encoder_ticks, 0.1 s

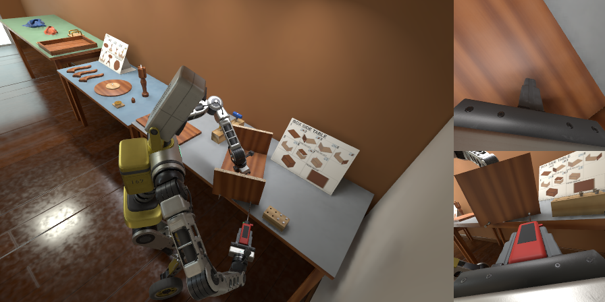R joints 23 68 -79 84 -156 -61 24, 368 -258 753, 50 86 1, 86 -50 0, 42. L joints 97 17 -125 96 -107 57 98, 482 74 772, 32 6 -95, 17 -99 0, 0. Torso joints 347. Base. Camera 17 -752 1780, 28 69 -66, 95 -30 9
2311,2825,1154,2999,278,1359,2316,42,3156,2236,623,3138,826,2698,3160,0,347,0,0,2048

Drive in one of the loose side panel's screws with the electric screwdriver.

2317,2821,1155,3002,278,1369,2320,32,3128,2228,615,3117,826,2678,3151,0,345,0,0,2048
